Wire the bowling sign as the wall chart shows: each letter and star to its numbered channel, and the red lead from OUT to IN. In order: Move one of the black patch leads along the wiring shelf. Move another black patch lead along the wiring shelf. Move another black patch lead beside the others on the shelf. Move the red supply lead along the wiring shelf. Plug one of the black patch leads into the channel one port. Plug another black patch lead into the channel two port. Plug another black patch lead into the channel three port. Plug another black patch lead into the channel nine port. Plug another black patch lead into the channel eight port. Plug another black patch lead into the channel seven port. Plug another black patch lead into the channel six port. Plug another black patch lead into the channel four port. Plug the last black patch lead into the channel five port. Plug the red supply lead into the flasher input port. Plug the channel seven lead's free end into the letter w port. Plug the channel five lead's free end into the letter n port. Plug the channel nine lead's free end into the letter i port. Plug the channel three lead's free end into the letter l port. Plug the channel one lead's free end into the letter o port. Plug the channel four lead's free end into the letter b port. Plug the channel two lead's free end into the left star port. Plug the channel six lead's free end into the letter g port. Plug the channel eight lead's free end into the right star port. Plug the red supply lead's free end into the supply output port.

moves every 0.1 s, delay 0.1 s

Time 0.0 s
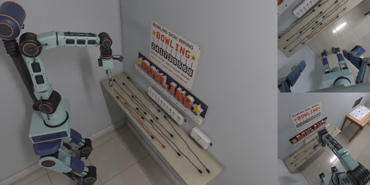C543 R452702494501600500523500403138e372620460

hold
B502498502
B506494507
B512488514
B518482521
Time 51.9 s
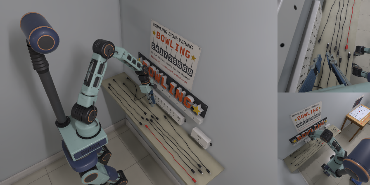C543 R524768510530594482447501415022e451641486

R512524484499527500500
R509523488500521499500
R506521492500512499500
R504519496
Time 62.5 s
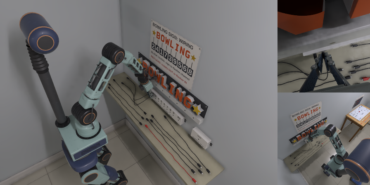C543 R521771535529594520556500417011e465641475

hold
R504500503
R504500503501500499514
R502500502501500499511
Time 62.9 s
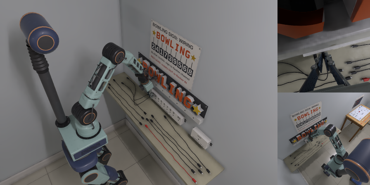C543 R521771535529594520556500417011e465641475

R500500501
hold
R499498499
R497490498
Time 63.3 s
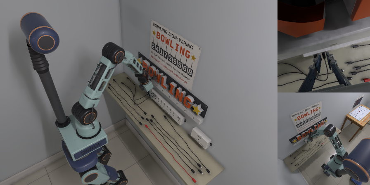C543 R521771535530593521556500417022e465641475

R494481496500502500500
R493478493500510500500
R492482490500520500500
R490488486500526500500e475492507
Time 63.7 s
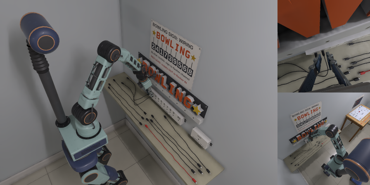C543 R519764533532593518547501412022e460637472

R489493483499529500500e477495509
R489500480499531500500e480499513
R489506481500532500500e484502515
R490511482500532500500e489506518
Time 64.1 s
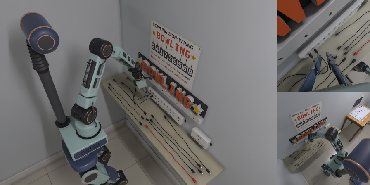C543 R514762525536593502504501400022e450634476

R491514484499532500500e493510520
R492518487499531500500
R493520489500531500500
R494520491500531500500
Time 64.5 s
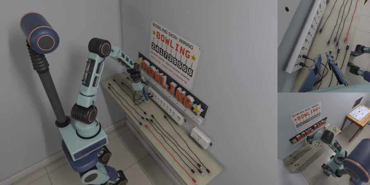C543 R510769519533593486458501409022e446638485

R495520492500530500500
R496519495500526500500
R498517496500522500500
R498517498500514500500
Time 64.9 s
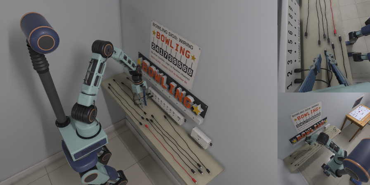C543 R508778516522594473421501438022e449648496

R499517498500507500500
R500511499
R500504499500501500500
hold
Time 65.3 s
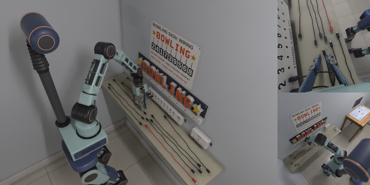C543 R508783515520593471417501444022e450651498

hold
R501506498500502500496
R502513496500504500500
R503517495500503500500
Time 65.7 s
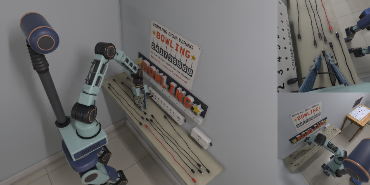C543 R508785515520593470416501446018e450652499

R503516496
R498510495
R494503495
R494500496
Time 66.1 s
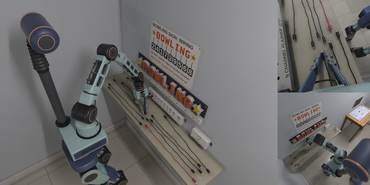C543 R508790513519593470415501447018e452656501

R496500497
hold
R499500500
R499501502
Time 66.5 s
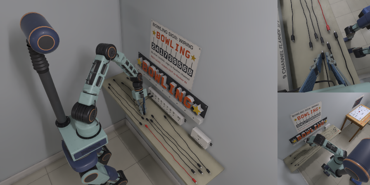C543 R506790512519593470415501447018e451655501

R498501503
hold
hold
hold
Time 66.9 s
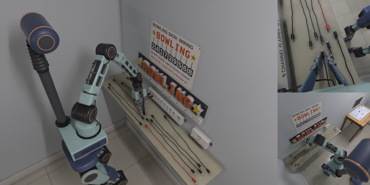C543 R506790512519593470415501447018e451655501

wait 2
R500501500
R501503498
R502504497
R502504496
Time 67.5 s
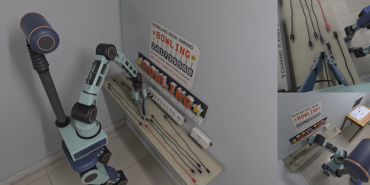C543 R506791512519593470415501447018e451655502

R502504496
R500500500
hold
hold
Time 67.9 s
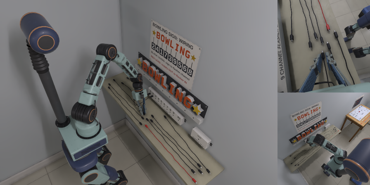C543 R506792512519594470415501447018e452656502

hold
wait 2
R500500500500500500482
hold
hold
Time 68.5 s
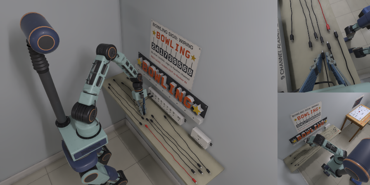C543 R506792512519593470415501447014e451656502

hold
hold
hold
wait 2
R500491500500498500500
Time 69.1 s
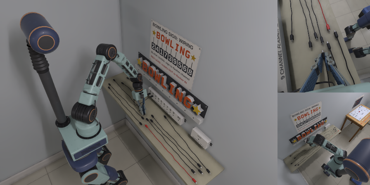C543 R506792512519593470415501447011e451656502

R500482501500495500500
R501481502500487500500
R503484503500478500500
R505485504500473500500
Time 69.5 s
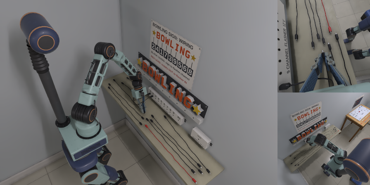C543 R507786512522594473421501439011e449651498

R506484506500470500500
R506484507500469500500
R507484507499470500500
R508484508500470500500
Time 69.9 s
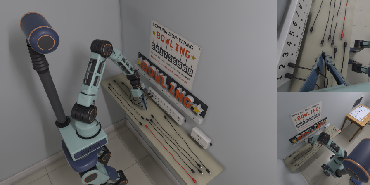C543 R509779514532593485455501411011e447643491

R509485509500469500500
R509487509500469500500
R510488510500469500500
R511491510501469500500
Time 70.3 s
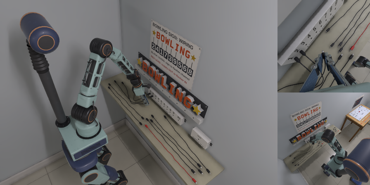C543 R513772518536593500500500400011e449637482

R512495510501470501500
R511498509500474500500
R510501508500478500500
R510504508500485500500
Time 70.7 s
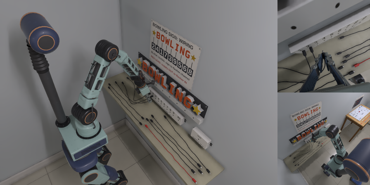C543 R518770522533593516543500410011e458636471

R511506508501492500500
R506504505501496500500
R501501502
R500500500500500500500
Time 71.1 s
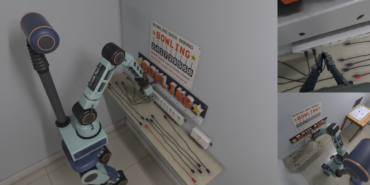C543 R522772525530593521556500417011e466638469

hold
hold
R503499502500498500500
R505499504500496500500
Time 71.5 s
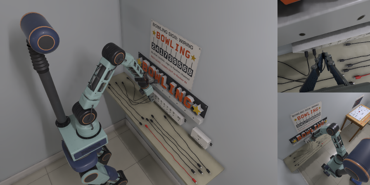C543 R522772525530593521557500418011e466638469

R506499504
R506500504500499500500
R506500505
R507500505
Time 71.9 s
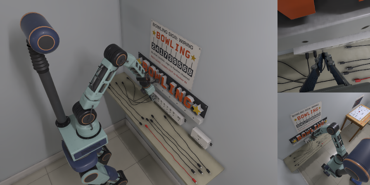C543 R524771527529593522560500420011e468639467

R508499505
R509499507
R508499507
hold
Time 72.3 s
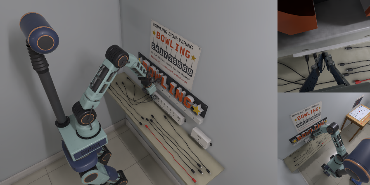C543 R526771528528594521559500420011e471641468

hold
hold
R502499502501499499514
R501500501501499499511
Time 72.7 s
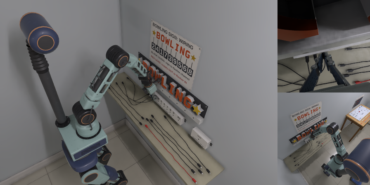C543 R527771528528594521560500420012e471641468

hold
R500499499
R497489498
R496480494
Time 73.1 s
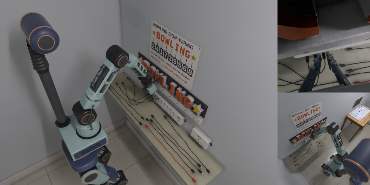C543 R526771528529593522560500420022e470641467

R501479480501501498500
R510485465503501497500
R521500454504501496500
R529514450504502495500
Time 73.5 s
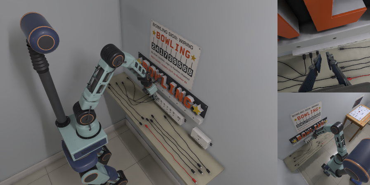C543 R530764514534591525559500419022e466634457

R533524451504502494500
R534528454504502494500
R531529463503501495500
R526528472503501495500e523520508
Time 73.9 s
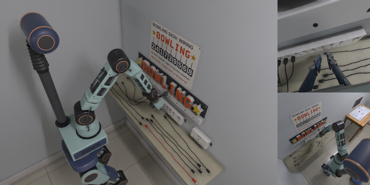C543 R543774496541587529557500418022e473638453

R520523484e518518511
R513518494e514514508
R508510498
R502503499
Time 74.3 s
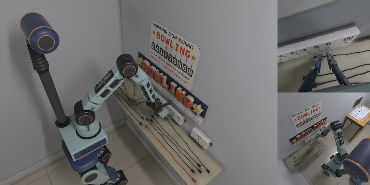C543 R551784490544585531557500418022e483646455

hold
hold
R504508503
R508515505
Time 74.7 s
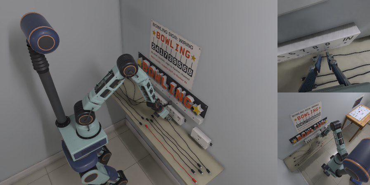C543 R551784490544584530557500418022e483646456

R509516506
R507513505
R504509503
R502505502
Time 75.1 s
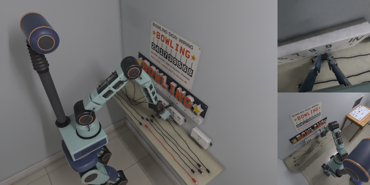C543 R555790493544585530557500418022e487652459

R499502500498500502500
R497501498496500505500
R496501497495500508500
R495500496494500510500
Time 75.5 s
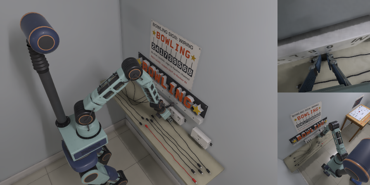C543 R554791493540588527557500418022e489653458

R493499495494500508500
R493499495497500505500
R493500496
R493500494499500502500
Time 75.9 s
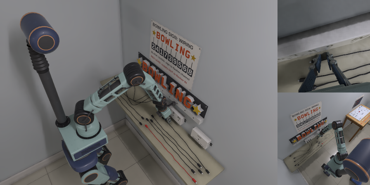C543 R551791490530593521556500417022e491653447

R489497493497500504500
R487493492495500507500
R491489494495500508500
R497487497494500509500
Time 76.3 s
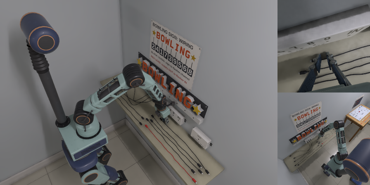C543 R546788487522596515556500417022e491652441

R500487499494500508500
R499488500496500507500
R499492500498499505500
hold
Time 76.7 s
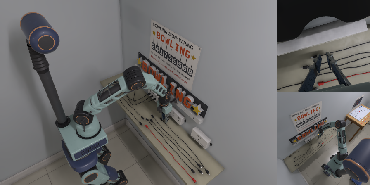C543 R546783487513599509556500417022e492652438

hold
hold
hold
hold
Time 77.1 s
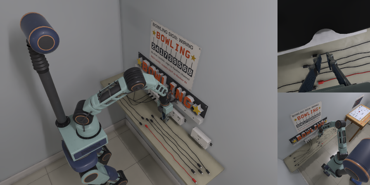C543 R546783487512599508557500418022e492653438

hold
hold
hold
hold
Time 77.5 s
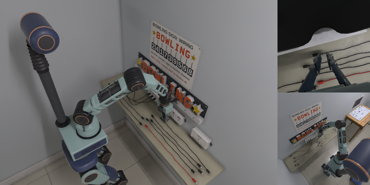C543 R546783487512599508557500418022e492653438

hold
hold
hold
hold
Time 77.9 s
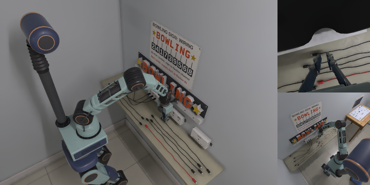C543 R546783487512599508557500418022e492653438

hold
R499495501500495499500
R499491502501489498500
R499489503502482497500e498498482
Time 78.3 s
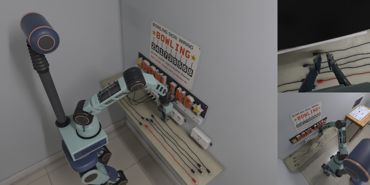C543 R546782487512599509561500421022e492652437

R498491503503476497500e501502475
R497491505504471497500
R497491506505468497500
R497495506505466498500
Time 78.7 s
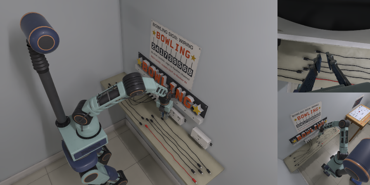C543 R545777489512598518586499450022e492652428

R497499506506466499500
R497504506506466499500
R498508504506467500500
R499509502506471500500
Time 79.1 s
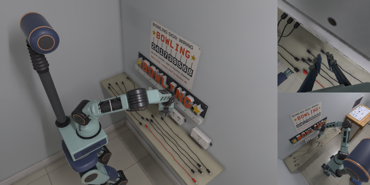C543 R543778491501596529600500499022e496662414

R499509501505475501500e512535483
R499509501503482501500e510528491
R500510501502488500500
R500506501501494500500
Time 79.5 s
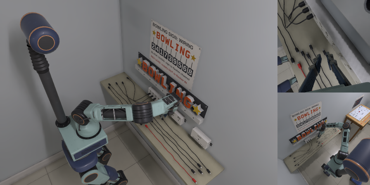C543 R543782492488594533594500533022e502678407

hold
hold
R500506502500507499505
R500512503500513500500
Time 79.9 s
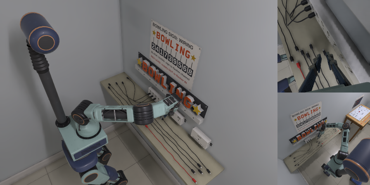C543 R543783492488593533594500534022e502679407

R500514502500510500500
R501513500
R500511501
R499509503
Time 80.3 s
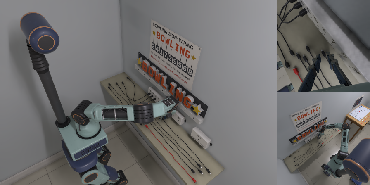C543 R543789493492594535597500523027e503679408

R499505503
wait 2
R500500500
R500501502
R499503503
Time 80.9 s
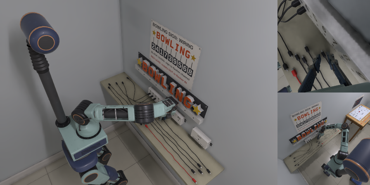C543 R543791494492594535597500523027e504680409

R499505503
R499505503
R500500500
hold
